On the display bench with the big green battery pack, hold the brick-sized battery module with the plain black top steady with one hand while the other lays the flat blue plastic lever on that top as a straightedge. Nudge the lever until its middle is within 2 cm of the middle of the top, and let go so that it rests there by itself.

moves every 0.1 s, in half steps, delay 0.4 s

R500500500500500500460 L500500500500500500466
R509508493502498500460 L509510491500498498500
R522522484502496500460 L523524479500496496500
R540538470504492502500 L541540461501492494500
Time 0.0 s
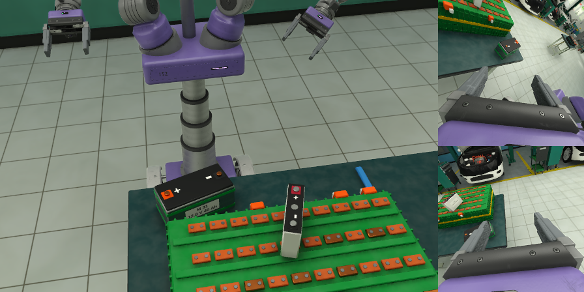C541 R389646516511541410401498487094e400581629 L556669557440549437420457542094e549588627

R557550458506488503460 L557556446501488492500
R564558453508486503460 L561566441503486488500
R564562453509484505460 L564568439504482486500
R564562455509482505467 L563568441502480484500
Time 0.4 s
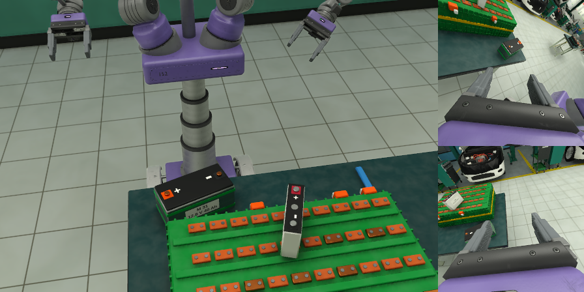C541 R392649513513542410401498484078e399581627 L560672554442550435418459541067e551589625

R565562457510480503500 L561568441502480484500
R565562457512478503500 L562568439504480484500
R564564455511478505500 L562570439504478484500
R561566457511480505500 L561572441502478482500
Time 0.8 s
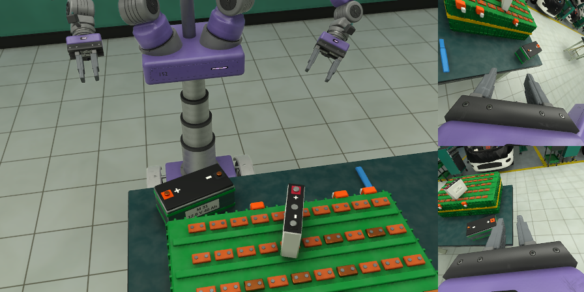C541 R406662503522549415404496473020e395582610 L573687540455556431411465530060e561597616

R561564459511480505500 L561572443502478482500
R561566459511480505500 L559572443504478482500
R559568459510480503500 L557574442504478482500
R557568460510480503500 L553576442502480484500
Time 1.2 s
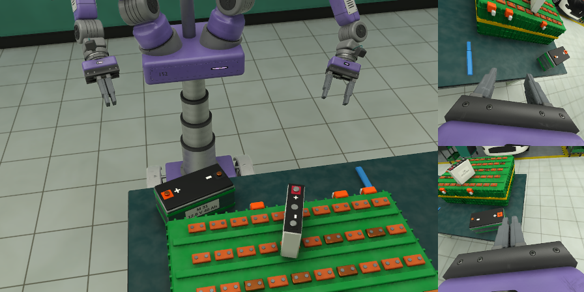C541 R421677493533557425410496457007e393588591 L587703527472562427404476515060e568608607

R553570462510482503500 L551578444502480486500
R553570462510484503500 L549578445502482486500
R551574462508486503500e512570435 L545580447502484486500
R545574463506488503500e531562439 L539582446501486490500
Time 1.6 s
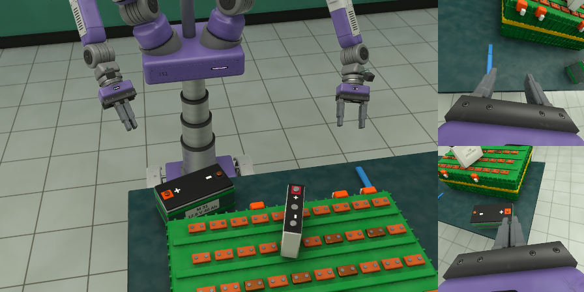C541 R434692484542564436418498443007e393598572 L599719514492566425401488500060e574621598

R542574467504492502500 L532584447501490494500
R531564473502496502500 L525572457
R518548482 L514552469500498496500
R507526491 L506530483
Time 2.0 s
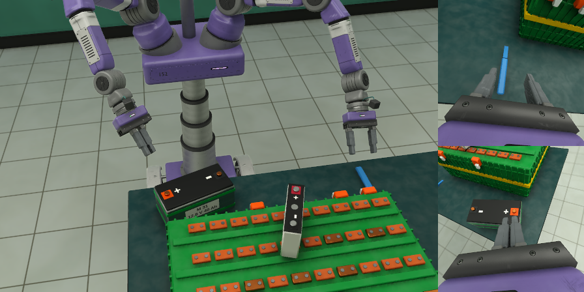C541 R446708475548569446425500434007e393613557 L609737502508567426401497487060e576640589

R500510496
hold
L500500500
hold
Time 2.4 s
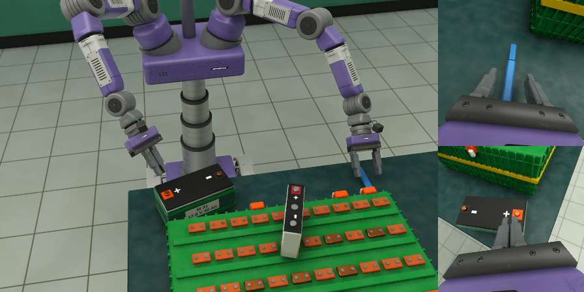C541 R452721470549570448427500431007e398626547 L613751494512568427401500484060e573659580

R504510496 L500506496
R509528491 L503512490
R509536489e514528484 L504516486
R505532493e518520486 L504516486
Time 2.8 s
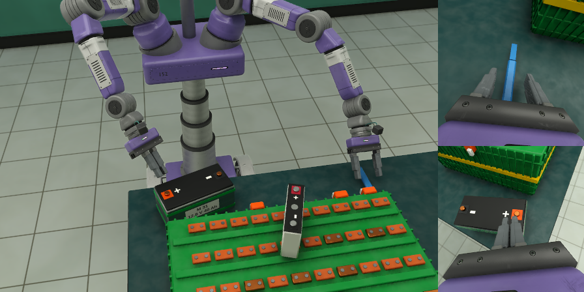C541 R452721470549570448427500432007e397627547 L614752493512567427401500484060e572661579

R502526496 L503516490
R498522500 L501514494
R498514500 L501508494
hold
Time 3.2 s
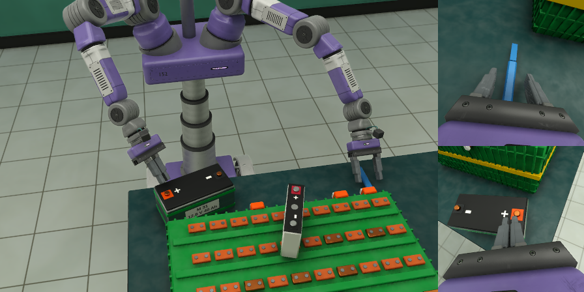C541 R454727468549570448427500431007e399632544 L614754491512568427401500484060e570665577

hold
L500502500500500500460
L500502500500500500460
L500500500500500500460
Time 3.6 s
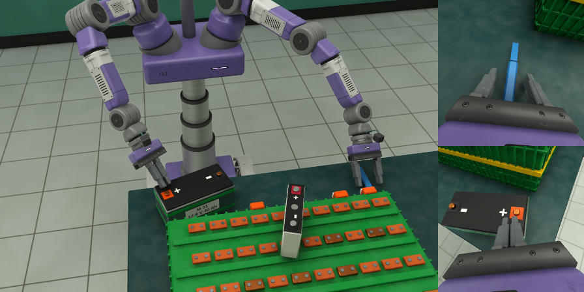C541 R454730468549570448427500431007e400634543 L614757490512567427401500484060e568670576

hold
L500500498500500500460
L500502498500500500460
L498502500500500500472
hold
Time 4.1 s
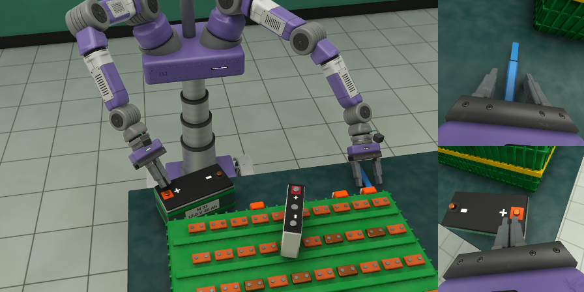C541 R454730468549570448427500432007e400635543 L614757490512567427401500484049e568671576

hold
hold
hold
hold
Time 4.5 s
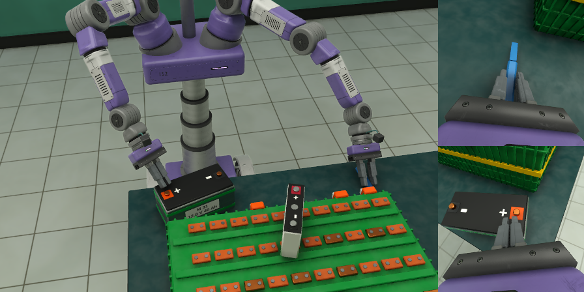C541 R454730468549570448427500432007e400635543 L614757490512567427401500484022e568671576

hold
L500490498
L500472498
L496450498
L488432497
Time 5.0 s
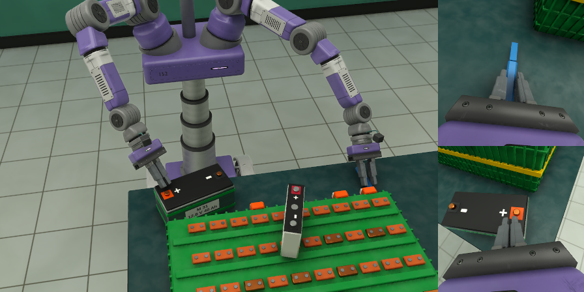C541 R454730468549570448427500432007e400635543 L614757490512567427401500484021e568671576

L484434496
L484450498
L488472499
L494488497
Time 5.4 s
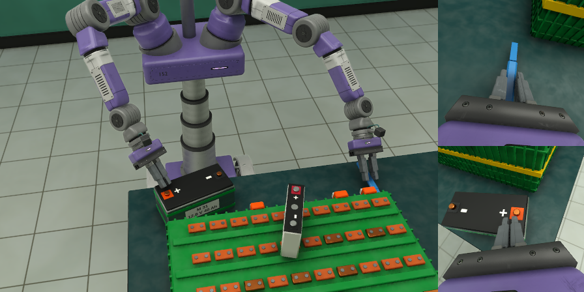C541 R454730468549570448427500432007e400634543 L614749490512567427401500484021e570664577

hold
hold
hold
hold
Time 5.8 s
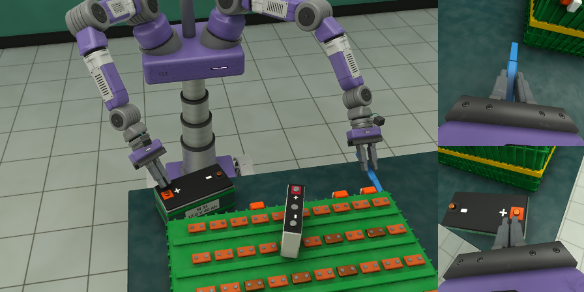C541 R454730468549570448427500432007e400635543 L611740490512567427401500484021e571651578

hold
L502502498
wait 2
L496498500
L478486499500502500500
L458472499500504500500
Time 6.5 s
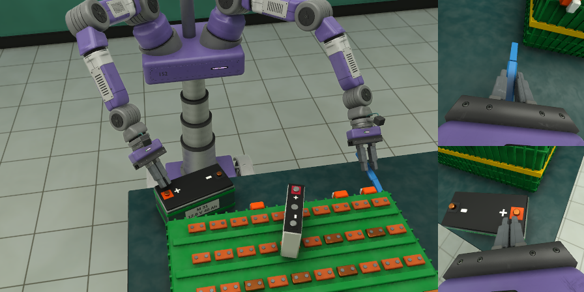C541 R454730468549570448427500432007e400634543 L611740489512567427401500484021e570651578

L432462500500508500500
L411456500500512500500
L400458496500514502500
L394464494500516500500
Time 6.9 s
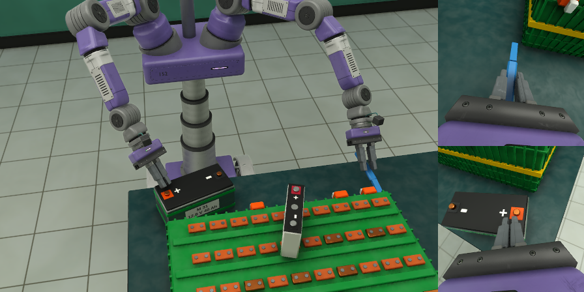C541 R454730468549570448427500432007e400634543 L609738489512567427401500485021e571649578

L392468491500516500500
L394470492502516500500
L394476492502518500500
L393480489500518500500
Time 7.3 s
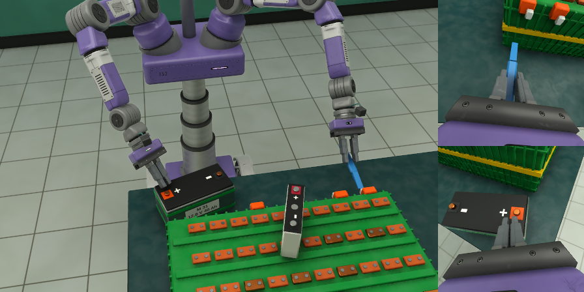C541 R454730468549570448427500432007e400635543 L591729489506567426400500492021e571637583

L393482489500518500500
L393482487500518500500
L393486487500518500500
L391490485500518500500
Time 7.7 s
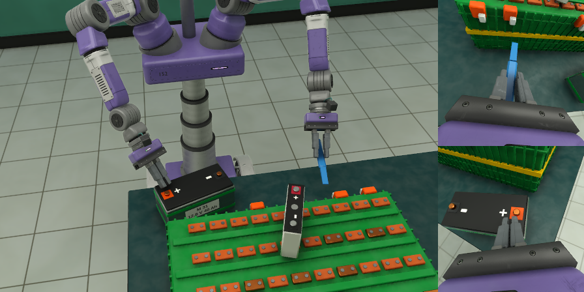C541 R454730468549570448427500432007e400635543 L568722487496567426400500505021e560625577

L391492485500516500500
L391492483500516500500e456494479
L393496483500516500500e458500479
L393498483500516502500e450502476
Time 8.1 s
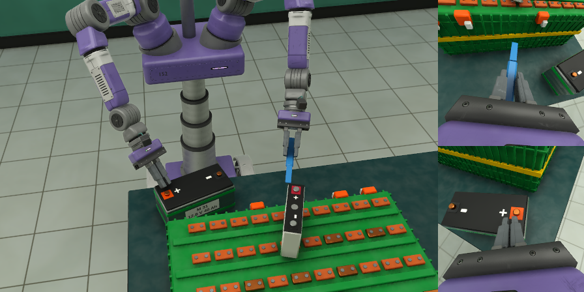C541 R454730468549570448427500432007e400634543 L544719485486567427402500519021e550619572

L391502483500514500500e443504475
L393504481500514500500e439508475
L394508479500512500500e435512474
L396514476500508500500
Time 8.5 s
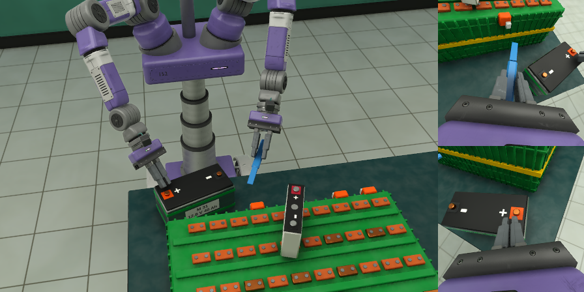C541 R454730468549570448427500432007e400634543 L519717482477567429405500531021e539617567

L402526474
L412536476e410534475
L440538483500500500500e430534482
L467536488e455532487
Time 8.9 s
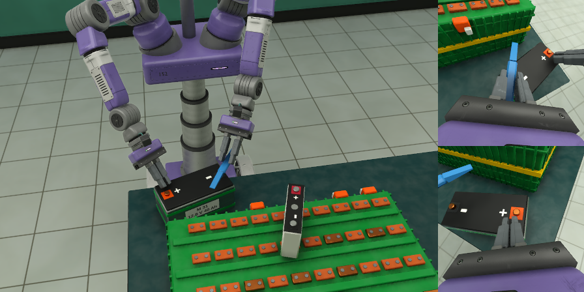C541 R454730468549570448427500432007e400634543 L495718478470567432409500541021e525619561

L487532494e473526491
L496524498e483518494
L500512498
L500504500
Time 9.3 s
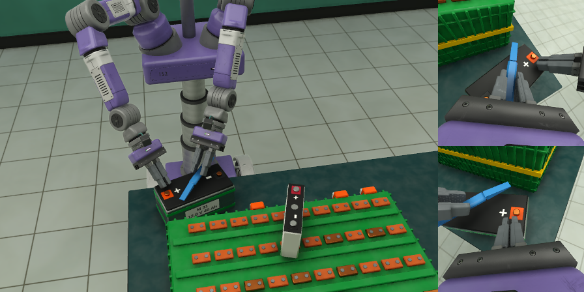C541 R454730468549570448427500432007e400634543 L477725473469567433409500542021e508626556

hold
hold
L500502498500500500517
hold
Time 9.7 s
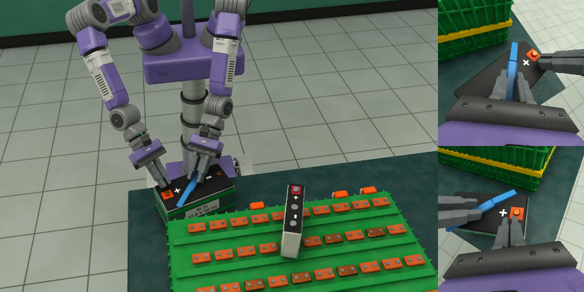C541 R454730468549570448427500432007e400634543 L475730472468567433409500543021e504630554

hold
hold
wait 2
L500498500
L502484502
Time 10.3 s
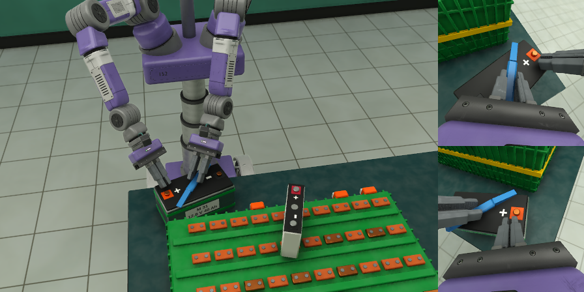C541 R454730468549570448427500432007e400634543 L475730472469567433409500542024e504630554

R498506502 L505464509500500500540
R498492504 L510442519500500500540
R495476505500500500540 L514430532500500500540
R491452511500500500540e498454518 L521428545500500500540
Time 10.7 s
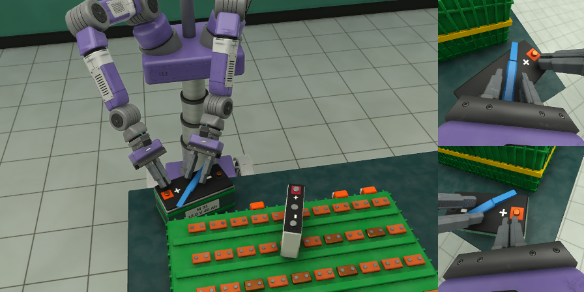C541 R454730468549570448427500432007e400634543 L475730472469567433409500542038e504630554

R481438522500500500540e499436528 L524434553500500500540
R474434529500500500540 L521448547500500500540
R470442533502500500540 L516466534500500500527
R472456529502500500540 L506484517
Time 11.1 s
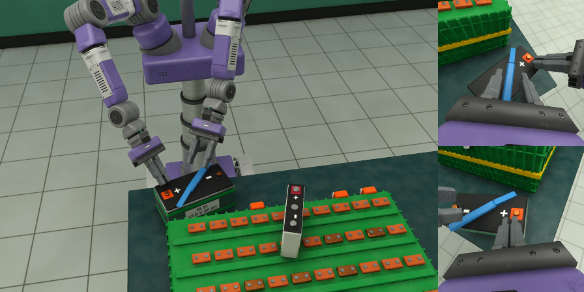C541 R453727469549570448427500432007e399632544 L478716477469567433409500542046e506619559

R481472522500500500540
R491488511500500500535
R498496504
R500500500
